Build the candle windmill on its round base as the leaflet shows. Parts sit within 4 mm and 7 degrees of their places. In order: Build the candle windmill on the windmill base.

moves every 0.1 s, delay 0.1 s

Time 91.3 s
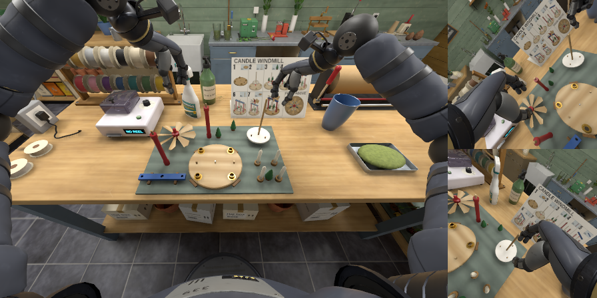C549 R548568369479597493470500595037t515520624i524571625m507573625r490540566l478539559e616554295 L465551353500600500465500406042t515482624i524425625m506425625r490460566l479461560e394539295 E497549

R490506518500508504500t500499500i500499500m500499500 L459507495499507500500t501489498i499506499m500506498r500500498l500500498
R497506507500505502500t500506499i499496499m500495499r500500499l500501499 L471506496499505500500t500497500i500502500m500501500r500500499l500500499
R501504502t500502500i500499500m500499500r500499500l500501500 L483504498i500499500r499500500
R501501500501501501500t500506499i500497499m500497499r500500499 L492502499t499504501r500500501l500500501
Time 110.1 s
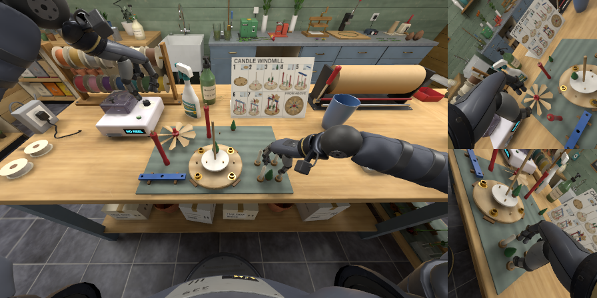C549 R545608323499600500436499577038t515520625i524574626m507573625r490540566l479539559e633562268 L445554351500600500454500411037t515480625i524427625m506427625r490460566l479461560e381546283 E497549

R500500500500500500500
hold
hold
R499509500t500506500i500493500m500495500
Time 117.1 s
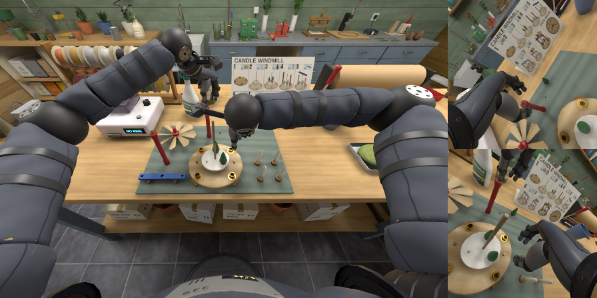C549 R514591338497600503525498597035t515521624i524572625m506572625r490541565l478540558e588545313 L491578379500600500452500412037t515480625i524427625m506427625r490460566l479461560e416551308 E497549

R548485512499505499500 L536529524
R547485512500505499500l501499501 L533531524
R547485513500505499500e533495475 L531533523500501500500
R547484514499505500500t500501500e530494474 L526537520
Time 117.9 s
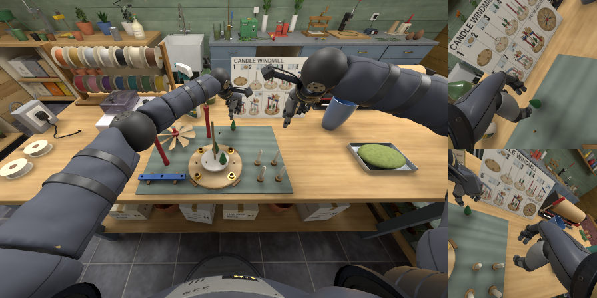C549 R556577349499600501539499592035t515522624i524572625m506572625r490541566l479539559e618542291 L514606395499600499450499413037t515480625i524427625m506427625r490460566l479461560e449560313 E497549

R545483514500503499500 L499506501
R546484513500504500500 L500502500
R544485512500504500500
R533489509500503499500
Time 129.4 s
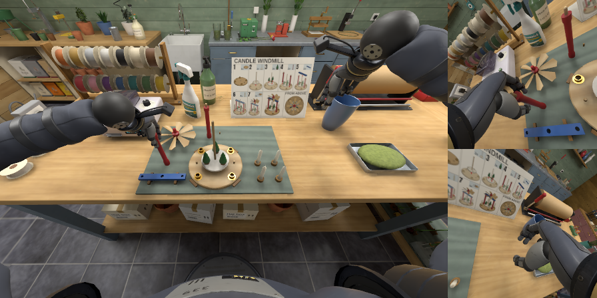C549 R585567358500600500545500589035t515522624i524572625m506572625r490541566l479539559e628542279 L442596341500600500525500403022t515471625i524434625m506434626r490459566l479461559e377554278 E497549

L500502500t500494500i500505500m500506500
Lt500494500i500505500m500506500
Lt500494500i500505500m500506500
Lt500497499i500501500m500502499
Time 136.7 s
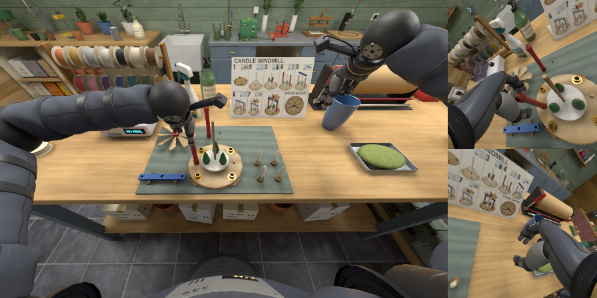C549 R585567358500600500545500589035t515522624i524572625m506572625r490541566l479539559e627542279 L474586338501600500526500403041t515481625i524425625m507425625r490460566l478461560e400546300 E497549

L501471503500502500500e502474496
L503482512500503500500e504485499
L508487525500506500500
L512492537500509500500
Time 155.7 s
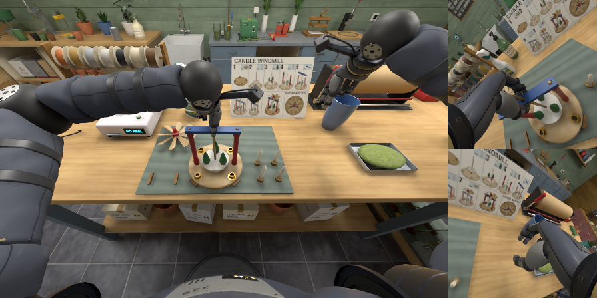C549 R585567358500600500545500589035t515522624i524572625m506572625r490541566l479539559e627542279 L493580339496600501501501400019t515472625i524438625m506437625r490457556l478458551e415542307 E497549

Lt502485496
hold
hold
R493506497t500502500i499499500m501499500 Lt501492498i499504499m500503499
R485514493t500504500i499498500m500498500r500500498l500500498 Lt500501500i500501500m500501500
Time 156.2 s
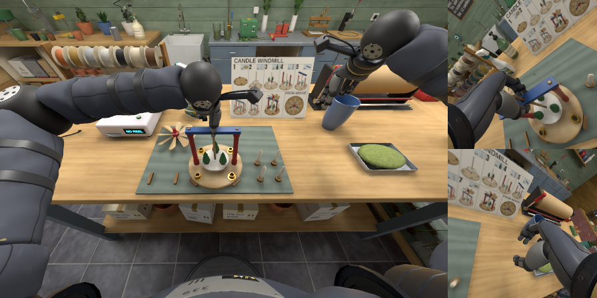C549 R585567358500600500545500589035t515522624i524572625m506572625r490541566l479539559e627542279 L493580339496600501501501400019t515472625i524437625m506437625r490457556l478458551e415542307 E497549

R478522488t500501500i500499500m500499500r500499500l500500501 Lt500502500i500498500m500498500
R473527485t500503500i500498500m500498500r500500498l500500499 L500498500500499501500t500503500i500497500m500497500
R470530484t500499500m500499500r500500501l500500501 L500489500t500503500i500496500m500496500
R469531483499499500500 L500479500500500500500t500506500i500492500m500492500r500501502l500501501
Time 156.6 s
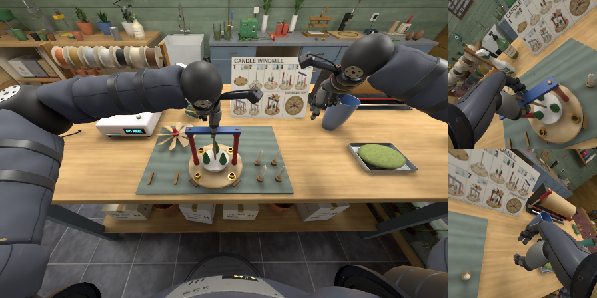C549 R576576353500600501545499589031t515525624i524571625m506570625r490540565l479539559e627544280 L493580339496600501502501400024t514474625i524436625m506435626r490457556l478458551e415542307 E497549

R469531482 L500471500t501506500i500492500m500492500r501503503l501502505
R470531482500499500500e491507513 L498469499r500502506l500501503
R472531483e491506513 L493477497500503500500r500501504l501502505
R475529486 L486488495500506500500l500500503
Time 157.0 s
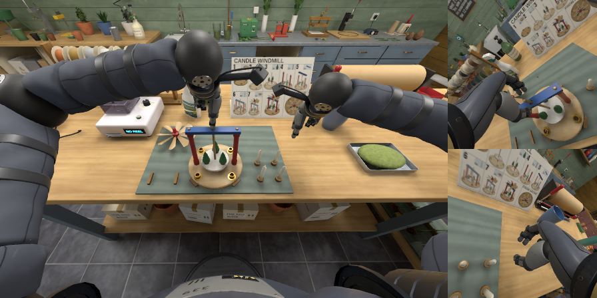C549 R562590345500600500544500590030t515524624i524570625m506570625r491540566l479539559e623548286 L493568339496600501502501400038t515480625i524427625m506427626r490460559l478459554e416536307 E497549

R482522490499499500500 L474496490500509499500r500500502l500500502
R490514495 L462499486500512499500t500499500r500500502l500500502e453508477
R496507497 L455500482499513499500r500500502
R498503498 L453500481499513499500r500500502
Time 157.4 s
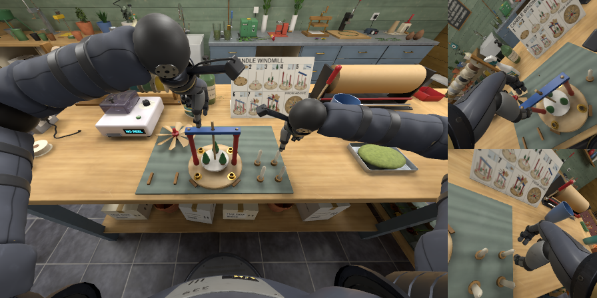C549 R555600341500600500543500590030t515524624i524570625m506570625r491540566l479539559e620551290 L482565334497600502488501401039t515481625i524426625m506426626r490460563l478460557e403537300 E497549

L453502482499514499500r500500502l501500501
L453502484499515499500r500500502
L454503484499514499500
L457503484499512499500l500501501
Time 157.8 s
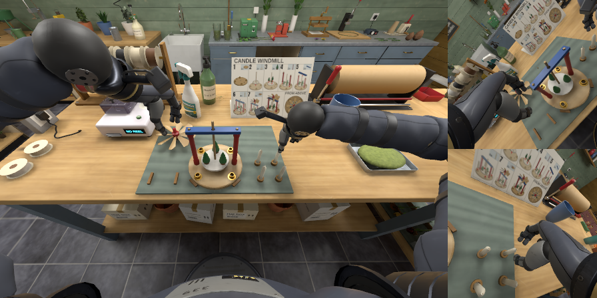C549 R554601341500600500543500590030t515524624i524570625m506570625r491540566l479539559e620551291 L462566327499600501467501405039t515480625i524426625m506426626r490460565l479460559e381545283 E497549

L469502488499508500500
L481501492499505500500
L491500496
L496500499
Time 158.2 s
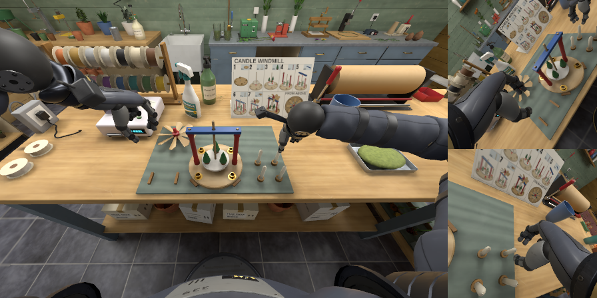C549 R554600341500600500543500590030t515524624i524570625m506570625r491540566l479539559e620551291 L448567322500600500455500411039t515480625i524426625m506426626r490460566l478461560e370549266 E497549

hold
hold
hold
hold
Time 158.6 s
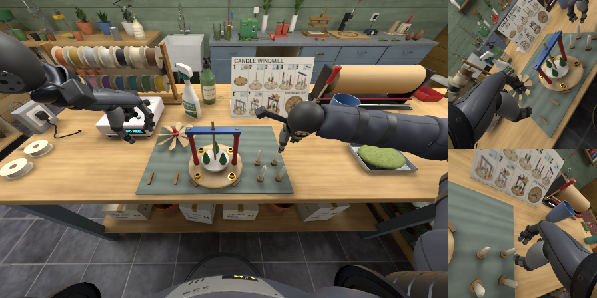C549 R554600341500600500543500590030t515524624i524570625m506570625r491540566l479539559e620551291 L446567321500600500455500411039t515480625i524426625m506426626r490460566l478461560e370549265 E497549

hold
hold
R500511501501499500500t500504500i500495500m500495500
R501523501
R501529500i500495500m500495500
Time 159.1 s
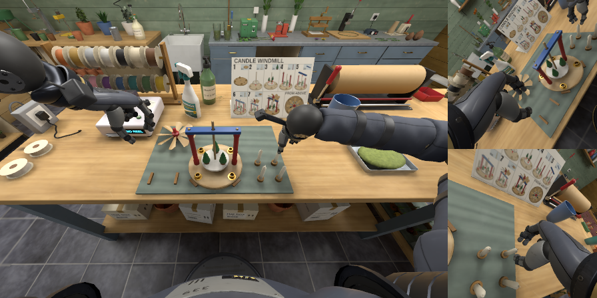C549 R554604341500600500543500590026t515526624i524567625m506567625r491540566l479539559e620552291 L447567321500600500455500411039t515480625i524426625m506426626r490460566l478461560e370549265 E497549

R501530500t500503500i500495500m500495500
R500523500t500503500i500495500m500495500
R500515500t500503500i500495500m500495500e499502501
R499506500t500504500i500495500m500495500e499500501
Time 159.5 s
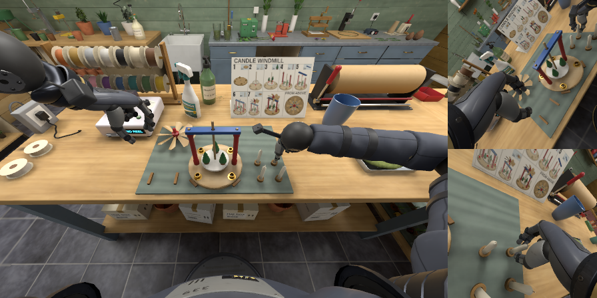C549 R555615341500600500543500590016t515529624i524561625m506561625r491540566l479539559e620558290 L446567321500600500455500411039t515480625i524426625m506426626r490460566l478461560e369549265 E497549

Rt500504500i500495500m500495500
R500500499t500504500i500495500m500495500
Rt500504500i500495500m500495500
Rt500499500i500494500m500495500
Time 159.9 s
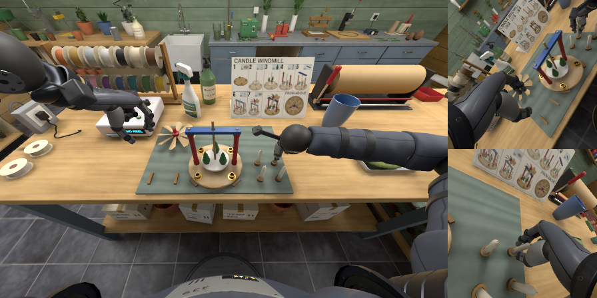C549 R554616341500600500543499590007t515533624i524556626m506555626r491540566l479539559e620558291 L446567321500600500455500411039t515480625i524426625m506426626r490460566l478461560e370549265 E497549

R500499500t500503499i499498499m500499499
R500495500t500505498r500500498l500500498
R500490500t500508499i499498499m500498499r500500497
R500487500l501500497
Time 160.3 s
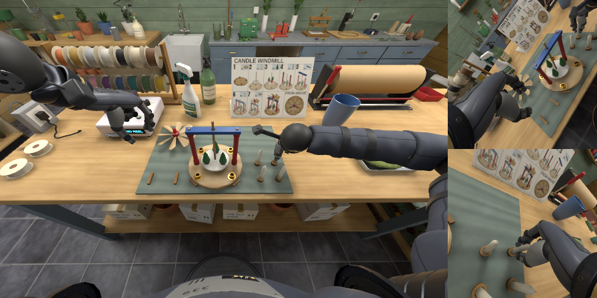C549 R554615341500600500543500590006t515533624i523555626m506554625r491540565l479539558e620558290 L446567321500600500455500411039t515480625i524426625m506426626r490460566l478461560e370549265 E497549

R500487500r499500497
R500491500
Ri499496498r500501498l500501499
hold
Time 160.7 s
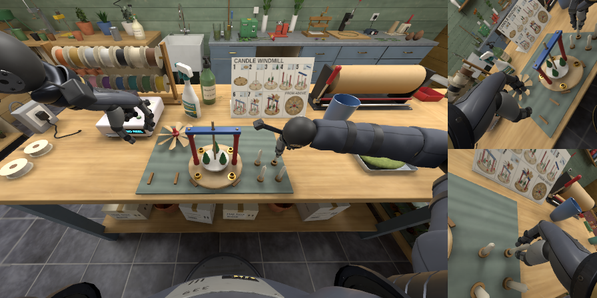C549 R554610341500600501543499590005t515534625i524554626m506554626r490540562l479539556e620556290 L446567321500600500455500411039t515480625i524426625m506426626r490460566l478461560e370549265 E497549

hold
R498488499t501510497i499495498m500495497l500500499
R495476497t502513496i499493498m500493497r499501498l500500498
R487468492r499500497e494483507
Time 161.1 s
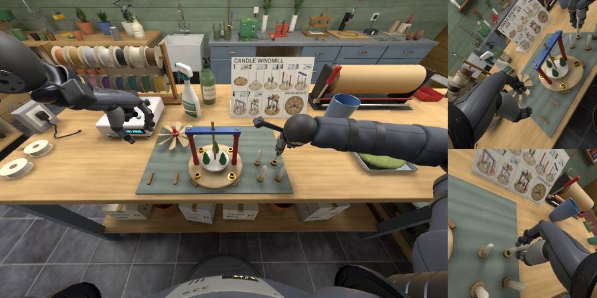C549 R554607341500600501543499590004t515534625i524554626m506554626r490541561l479540555e620555290 L446567321500600500455500411039t515480625i524426625m506426626r490460566l478461560e369549265 E497549

R479465486m499494497r500501497l500501498
R470467481t501509497i498495498m499495497r500501497l500501498
R463474477499500500500t501510497i498494498e470479525
R459484475t501511497l500501498e464468525
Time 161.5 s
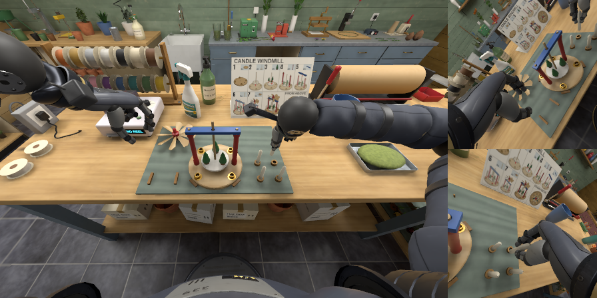C549 R543593334500600501543500590004t516534625i524554626m506553625r490542557l478541552e614548296 L446567321499600500455500411039t515480625i524426625m506426626r490460566l478461560e369549265 E497549

R457494474t501512496i498493497e458460523
R457505476t501513496m500495498r500501499e452462521
R457514481499500500500e448466518
R459523490e447482517
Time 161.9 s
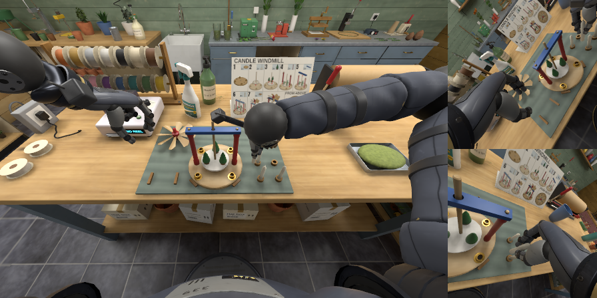C549 R525592323500600500543500590003t516535624i524554626m506553626r490543556l478542551e596533307 L446567321500600500455500411039t515480625i524426625m506426626r490460566l478461560e370549265 E497549

R462528498499500500500i498492497m499494497e452501517 Le498497499
R473527503
R484522504
R494515502
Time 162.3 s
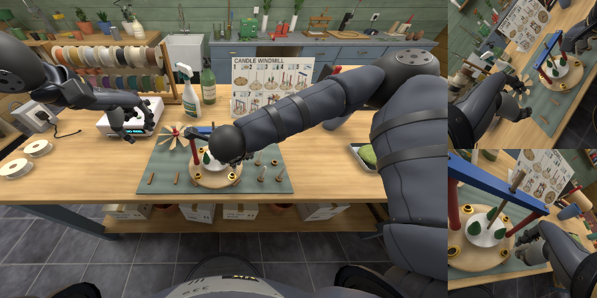C549 R511603322501600499543501590003t516535624i524554626m506553625r490543556l478542551e576530314 L447567321500600500455500411039t515480625i524426625m506426626r490460566l478461560e370548264 E497549

R499509500
R500504500
R500502500
hold
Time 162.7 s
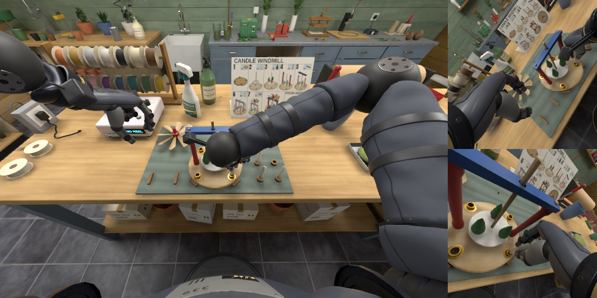C549 R509607323500600499543501590003t516535624i524554626m506553625r490543556l478542551e573534315 L446567321500600500455500411039t515480625i524426625m506426626r490460566l478461560e369549264 E497549

R500500500499500500500
hold
hold
hold
hold
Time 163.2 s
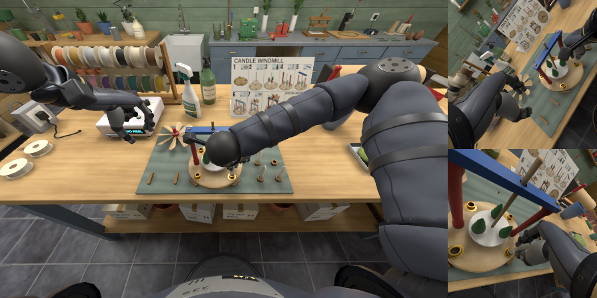C549 R509607323500600498543502590003t516535624i524554626m506553625r490543556l478542551e573534315 L446567321500600500455500411039t515480625i524426625m506426626r490460566l478461560e369549264 E497549

R500501499501500499500
hold
R500503499
R500505499
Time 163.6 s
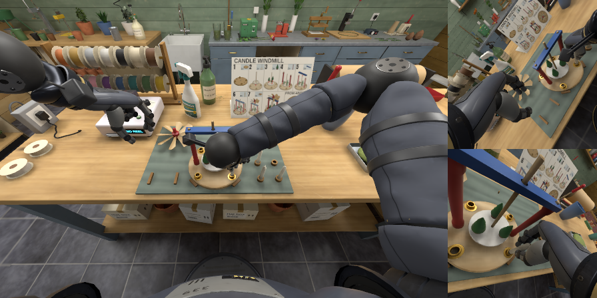C549 R509607323501600499543500590003t516535624i524554626m506553625r490543556l478542551e573534315 L446567321500600500455500411039t515480625i524426625m506426626r490460566l478461560e369549264 E497549

R500507499
R500509500
R500510500t500512496m500496498
R501509500
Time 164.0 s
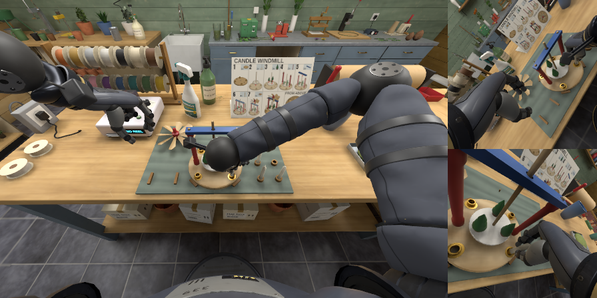C549 R509610323501600499543500590003t516535624i524554626m506553625r490543556l478542551e572536316 L446567321500600500455500411039t515480625i524426625m506426626r490460566l478461560e369549264 E497549

R501507500
R500505500500500500500
hold
hold
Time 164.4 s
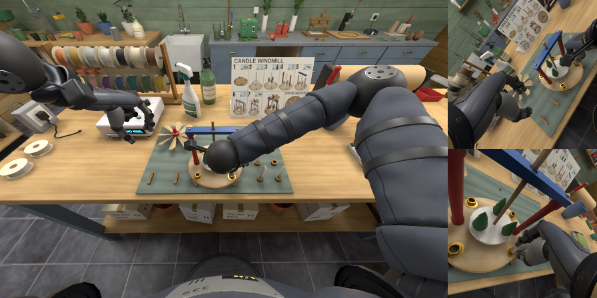C549 R509612323501600500543500590003t515535624i524554626m506553625r490543556l478542551e572537317 L447567321500600500455500411039t515480625i524426625m506426626r490460566l478461560e369549265 E497549

hold
R501501500500500500500t500506498i499496499m500498499
R501500500t500501500i500501500m500500501
Rt500499500i500501500m500502500
R500499499t500497500i500503500m500503500
R500489499t500496500i500504500m500504500
R500476500t500493500i501510500m500511500r500499502l500499501e502483495
R500465500500498500500t500490500i500514499m500514500r500500504l501497503
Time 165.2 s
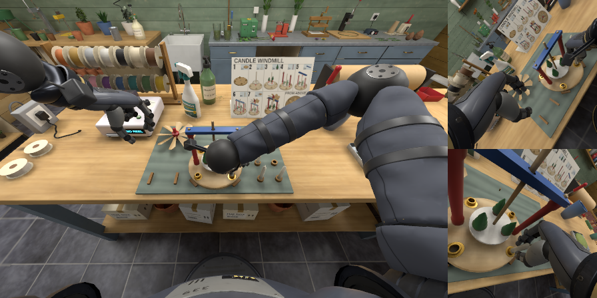C549 R509610322501600500543500590009t515532624i524557626m506556626r490543556l478542551e572536316 L446567321500600500455500411039t515480625i524426625m506426626r490460566l478461560e369549264 E497549

R502459499500495500500t500494500i499510500r500499504l500499504
R510463496500490500500i499505500r500497504l501499503
R518472493500485500500r500497504l501499506
R526480493500483500500r500499503
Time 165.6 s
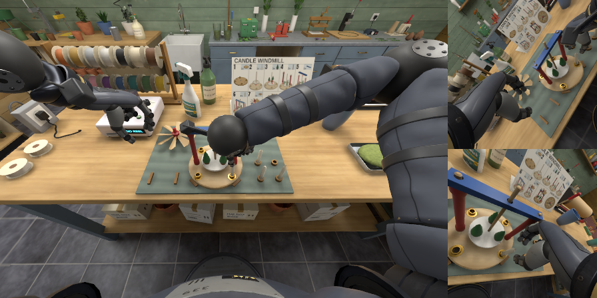C549 R511594322501600500535500594030t515524624i524570626m506570626r490542560l478540554e579526312 L447567321500600500455500411039t515480625i524426625m506426626r490460566l478461560e370549264 E497549

R531486496500482500500r500500502
R531493501500482500500r500500502e554505473
R528498504500482501500r500500502e551510470
R527501505500482501500r500500502
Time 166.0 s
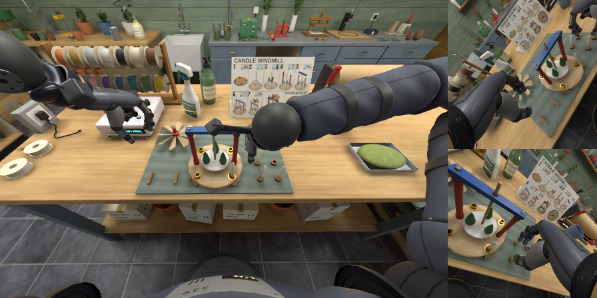C549 R523587320501600500509499600031t515524625i524570626m506570626r490540564l479539559e600526302 L446567321500600500455500411039t515480625i524426625m506426626r490460566l478461560e369549264 E497549

R527503506500482500500
R529505505500482500500
R532506504500482500500
R536508501500482500500
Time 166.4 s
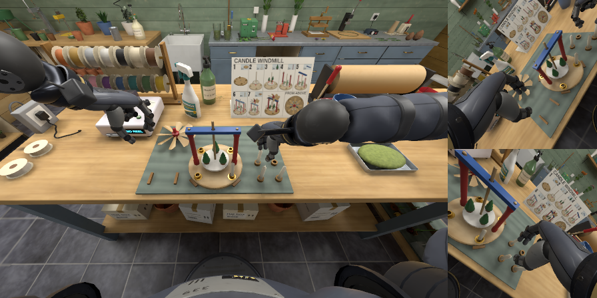C549 R535589322500600501481499598031t515524625i524570626m506570626r490540566l479539559e620534286 L446567321500600500455500411039t515480625i524426625m506426626r490460566l478461560e369549264 E497549

R538511499500482500500
R533517498500482500500
R526521497500483500500
R515519498500487500500
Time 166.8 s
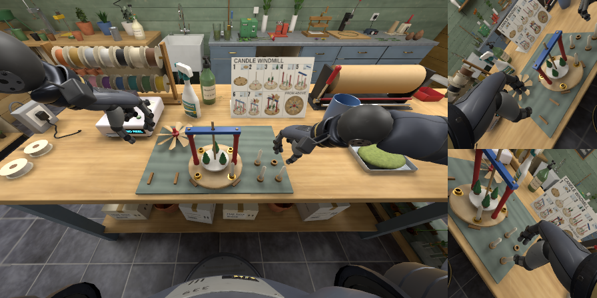C549 R550594323500600500455500590031t515524625i524570626m506570626r490540566l479539559e634546265 L446567321500600500455500411039t515480625i524426625m506426626r490460566l478461560e369549264 E497549

R506514500500492500500
R501508500500496500500
R500504500500498500500
hold
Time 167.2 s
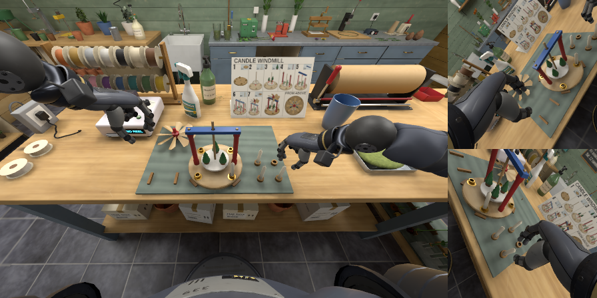C549 R555600322499600500444499583031t515524625i524570626m506570626r490540566l479539559e637549258 L446567321500600500455500411039t515480625i524426625m506426626r490460566l478461560e369549264 E497549

hold
hold
R499511500500500499500t500505500i500494500m500494500
R498523500
